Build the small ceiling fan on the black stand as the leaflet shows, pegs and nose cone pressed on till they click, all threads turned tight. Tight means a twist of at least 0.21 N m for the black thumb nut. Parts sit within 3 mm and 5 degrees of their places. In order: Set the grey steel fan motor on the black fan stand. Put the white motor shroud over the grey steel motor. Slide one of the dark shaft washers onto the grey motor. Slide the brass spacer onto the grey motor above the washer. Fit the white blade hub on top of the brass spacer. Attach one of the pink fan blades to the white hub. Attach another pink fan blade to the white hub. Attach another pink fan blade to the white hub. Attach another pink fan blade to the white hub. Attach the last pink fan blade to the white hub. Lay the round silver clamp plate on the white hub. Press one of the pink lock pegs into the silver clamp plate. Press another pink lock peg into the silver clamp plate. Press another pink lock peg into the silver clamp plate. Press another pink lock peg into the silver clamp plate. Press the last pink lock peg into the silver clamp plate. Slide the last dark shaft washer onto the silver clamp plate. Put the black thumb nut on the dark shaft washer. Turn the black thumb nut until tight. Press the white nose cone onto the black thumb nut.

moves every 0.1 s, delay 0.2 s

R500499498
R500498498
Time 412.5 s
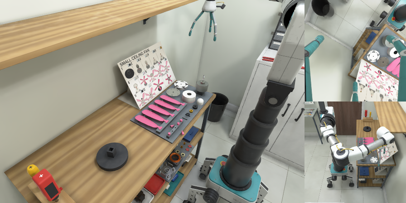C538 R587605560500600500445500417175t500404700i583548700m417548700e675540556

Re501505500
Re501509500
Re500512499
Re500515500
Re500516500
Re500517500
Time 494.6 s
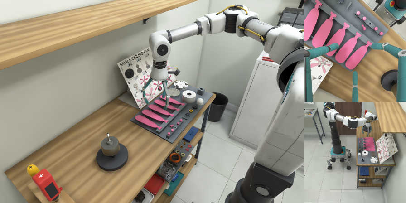C538 R511650440499600499451499413097t500445700i547527699m452527699e592556465

R557510557500506499500
R557511557500506499500e559503500
R557511557500506499500
R557511557500506500500
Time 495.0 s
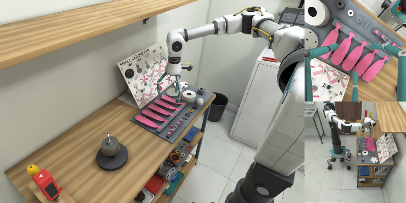C538 R529653459499600500445499416097t500445700i547527699m452527699e613559469

R557511556501506500500
R552518551
R546524544501503499500
R534527534
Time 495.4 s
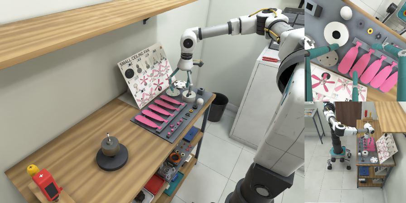C538 R549658479499600500440499420097t500445700i547527699m452527699e634561467

R524524523
R514516513
hold
hold
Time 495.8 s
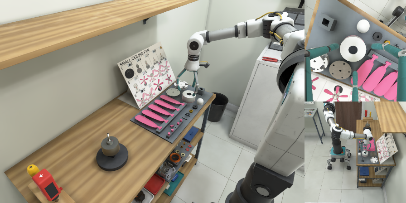C538 R557666489500600500439500421097t500445700i547527699m452527699e638563466

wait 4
R499498498
hold
R499498498
hold
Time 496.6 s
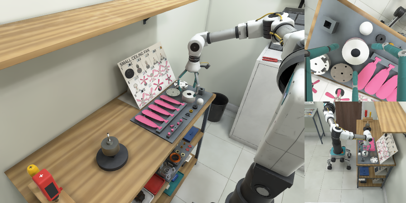C538 R558667490500600500439500421097t500445700i547527699m452527699e639564466

hold
R500504498
R500510498
R501519498
R501524498
R501525498e494505501
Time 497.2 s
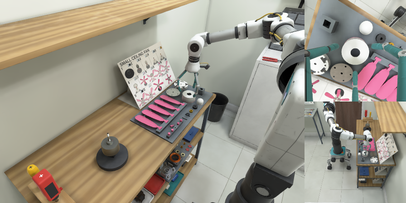C538 R558668490500600500439500421097t500445700i547527699m452527699e638564466

R501521498
R501513498
hold
hold
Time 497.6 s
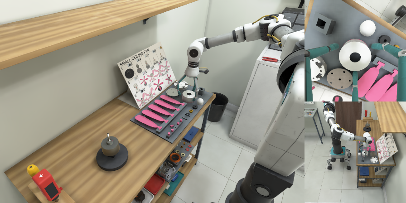C538 R558677489500600500439500421097t500445700i547527699m452527699e636566466

hold
hold
Rt500505500i495497500m505498500
hold
Rt500505500i495497500m505497500
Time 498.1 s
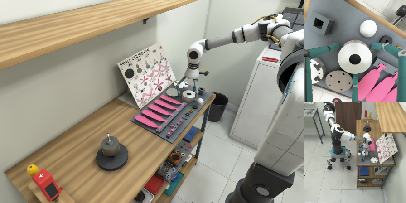C538 R559678489500600500439500421097t500445700i547527699m452527699e636566466

Rt500505500i496497500m504497500
Rt500505500i496497500m504497500
Rt500505500i496498500m504498500
Rt500501500i499500500m500500501
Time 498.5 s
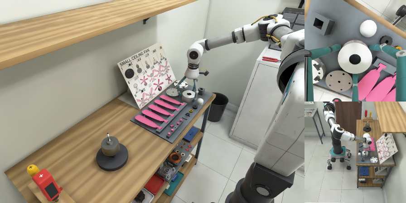C538 R559678489500600500439500421083t500452700i541524699m458524699e636566466

Rt500505499i493496499m507496499
Rt500510498i486492498m514491498
Rt500515498i481489497m520488497
Rm519489497
hold
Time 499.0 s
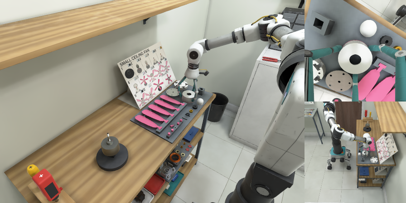C538 R559678489500600500439500421076t500455699i538522699m461523699e636566466

hold
R500489499
R498479497
R491468490
R482464480
R469466466
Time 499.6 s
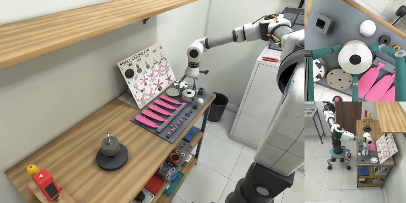C538 R558673489500600500439500421076t500455699i538522699m461523699e637565466

R456471454
R448476445e461492507
R445479442
R445480441
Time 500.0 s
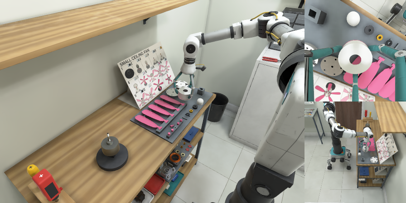C538 R548665479500600500439500421076t500455699i538522699m461523699e633563467

R445480440
R444480440
R444480440e441492497
R444480440499500501500
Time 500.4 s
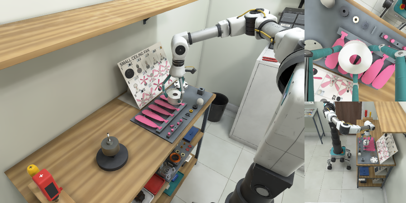C538 R531659460500600501438501421076t500455699i538522699m461523699e618560469

R444480440
R445481440
R444480441
R444480441e436491479
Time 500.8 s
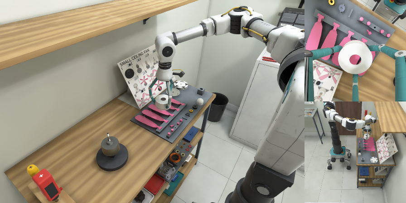C538 R513653442500600500439500421076t500455699i538522699m461523699e598558467

R444479440e436492475
R445480440e435492470
R445480441
R444480441
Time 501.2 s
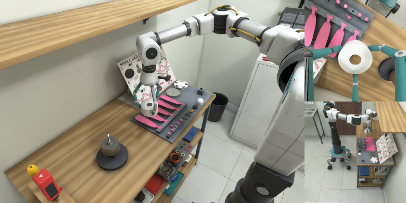C538 R493646421500600500438500421076t500455699i538522699m461523699e572555458

R444480441
R444481440
R444484440
R445489440
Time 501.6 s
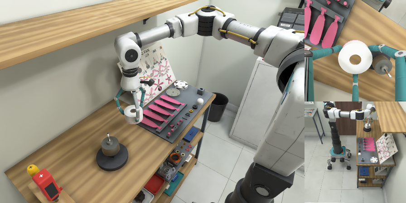C538 R478641405500600500438500421076t500455699i538522699m461523699e557554448

R448498442
R459515454m518488497
R473531469
R486537484
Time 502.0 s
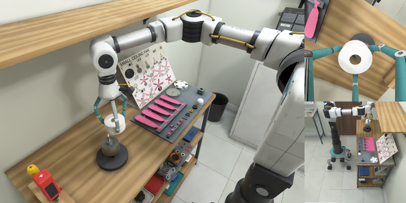C538 R461638386500600499438500421076t500455699i538522699m461523699e540554431

R495535493
R499523497
hold
hold
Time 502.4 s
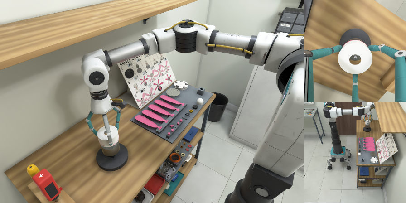C538 R456650380500600499438500421076t500455699i538522699m461523699e534562422

hold
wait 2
R500499499
hold
R500501499
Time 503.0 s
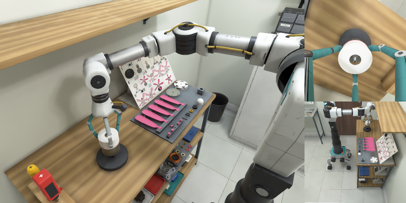C538 R456651380500600500438499421076t500455699i538522699m461523699e534562422

R500503499
R500505499
R500505499
R500504499
R500504499
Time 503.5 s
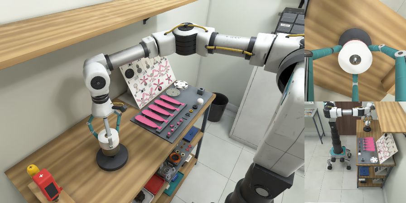C538 R456653380500600499439499421076t500455699i538522699m461523699e533563422

R500504499
R501504499
R501504499
R501505499
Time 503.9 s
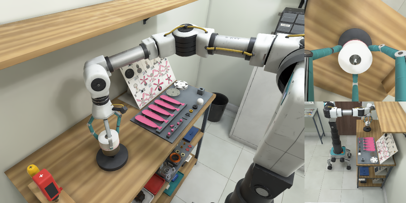C538 R456654380500600499439499421076t500455699i538522699m461523699e533564422

R500506499
R500507499
R500507498
R501507498
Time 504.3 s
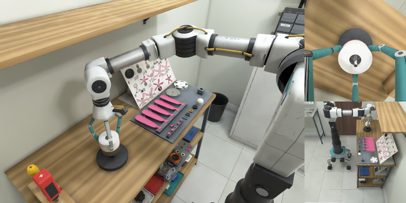C538 R456656381500600500439499421076t500455699i538522699m461523699e533565421

R501507498
R501507498
R500507498
R500506499
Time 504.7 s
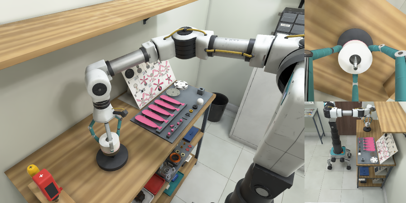C538 R456659380500600500438499421076t500455699i538522699m461523699e533566421

R500506499
R500506499
R500507499
R500507498
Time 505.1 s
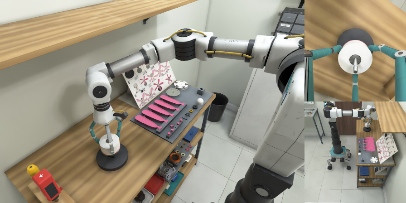C538 R456661380500600499438499421076t500455699i538522699m461523699e533568421

hold
hold
R501501499
R501500499
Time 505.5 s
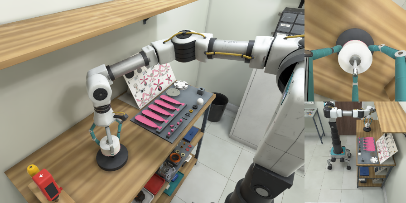C538 R456663380500600499439499421076t500455699i538522699m461523699e533569420

Rt500513499i483489497
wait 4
R501500499
hold
hold
Rt500507500i490494499m510494499
R500500499501499500500t500501500i499499500m501499500
Rt500499500i501500500m499500500
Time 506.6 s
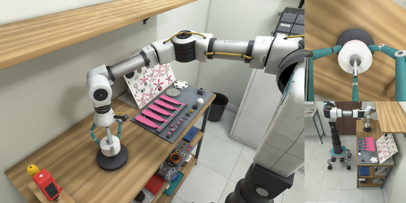C538 R456664380500600500439499421077t500455699i539522699m461523699e533569420

R500499499500500500500t500499500i501501500m499501500
R500499499500500500500t500498500i502501500m499501500
R501498499t500498500i502501500m498501500
R501492499t500493500i507504500m494503500
R501484499t500493500m494503500
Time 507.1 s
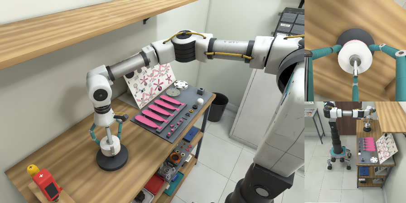C538 R456664381500600500439500421082t500452699i541523699m459524699e533569420

R500471499
R500461498
R500453498
R501452498i500501500
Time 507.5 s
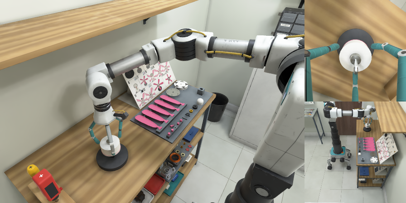C538 R456660381500600500439500421095t500445699i547527699m453527699e533567421

R500458499
R500468499500501500500
R500480498
hold
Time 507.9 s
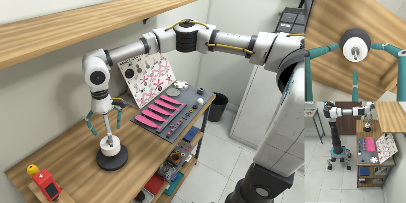C538 R456646381499600500439500421096t500445699i547527699m453527699e534559423

hold
hold
hold
R508499504t500503500i497498500m503499500
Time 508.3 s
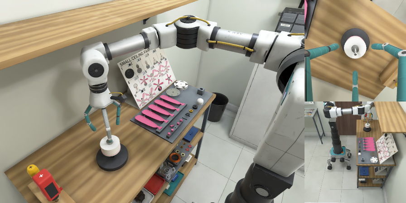C538 R456641381499600500438499421096t500445699i547527699m453527699e534557423

R518499511t500508500i493495500m507496500
R533501522500499500500t500512500i490494500m511494500
R545505532t500512500i489494500m510494500
R556510539t500512500i490494500m510494500
R563514543t500512500i490494500m510494500e551499552
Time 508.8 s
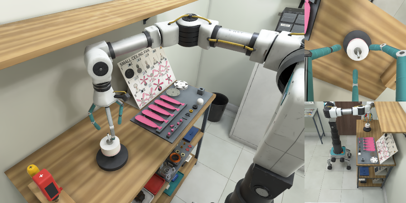C538 R460641384499600500438499421080t500454700i540523699m460523699e537556428

R566517544t500512500i490494500m510494500
R567518545500499499500t500512500i490494500m510494500
R567518545t500511500i490494500m510494500
R567519545t500503499i496498499m504497499
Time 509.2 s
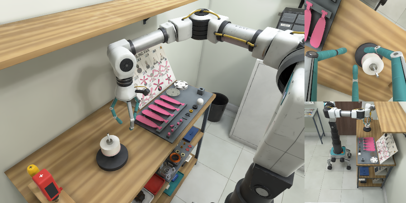C538 R481646399499600500439499421045t500472700i525515699m474515699e557555449

R567519545t500508498i490494497m510494497
R567519545t500500501i500501500m500501500
R567518545500499499500t500504499i495498499m505498499e571504526
R567519545t500498501i502501502m498501502
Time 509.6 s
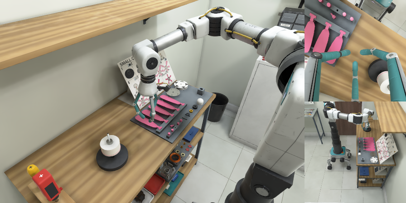C538 R499652413499600500440499420026t500480698i517510698m483510698e573557458

R567519545t500503499i497498500m503498500
R567519545t500498501i502501501m498501501
R566519544
R565520544501499499500i502501501e574508502
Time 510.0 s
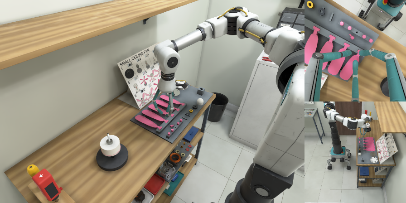C538 R522659430499600500440499420021t500483699i515509699m485509699e602559468

R560524541e566508498
R553529535e556508496
R541530527e541510495
R529526519e526509496
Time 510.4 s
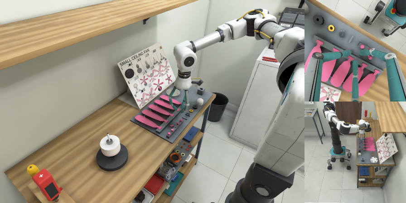C538 R540665443500600500441500419025t500481699i517510700m484510699e620561469

R516517510e515504498
R508509504
hold
R501499499500500500500
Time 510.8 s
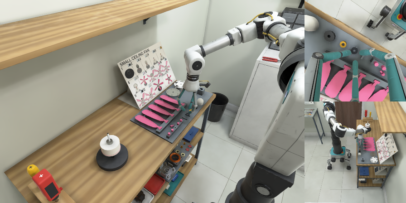C538 R551674451500600500441500419025t500481699i517510700m484510699e630564468

hold
hold
R500505498
R500510498
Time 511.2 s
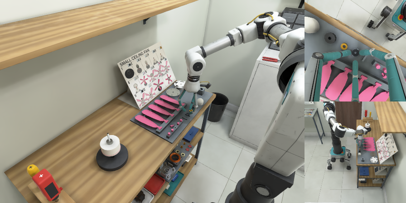C538 R552674451500600500441500419025t500481699i517510700m484510699e631564467

R500514498
R500513499
hold
R500504499
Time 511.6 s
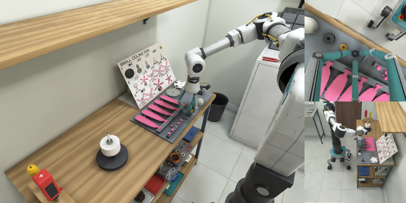C538 R552678451500600500441500419025t500481699i517510700m484510699e629565468

hold
R500499498
hold
hold
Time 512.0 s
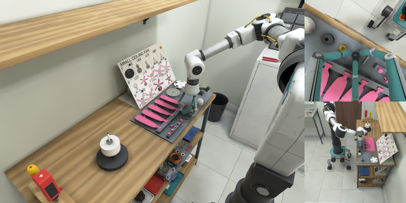C538 R552679451500600500441500419025t500481699i517510700m484510699e629566468

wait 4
R500498498t500505500i496497500m504498500
hold
Rt500505500i495497500m504498500
Rt500505500i495498500m503498500
Rt500505500i495498500m503498500
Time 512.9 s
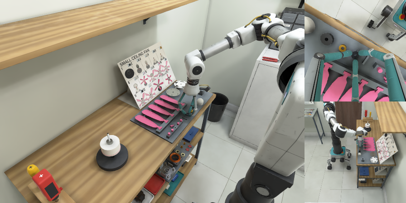C538 R552679451500600500441500419017t500485699i513507700m487508699e629565468

Rt500505500i495497500m503498500
Rt500505500i495497500m504498500
R500499499t500502499i498498499m502499499
Rt500506497i492495496m507496497
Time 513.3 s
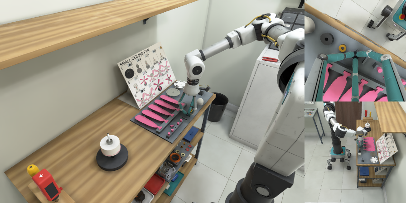C538 R552679451500600500441500419008t500490700i508505700m489506700e629565468

Rt500507497i491494495m509495496
hold
hold
R500493498
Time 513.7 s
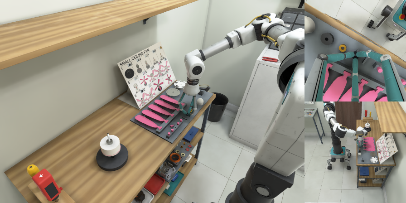C538 R552679451500600500441500419008t500491699i508505700m489506700e629565468

R500488498
R500482499
R500480499
R500484499
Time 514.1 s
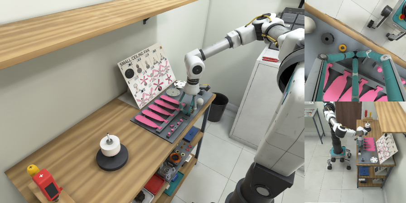C538 R552677451500600500441500419008t500491699i508505700m489506700e630565468

hold
hold
hold
hold
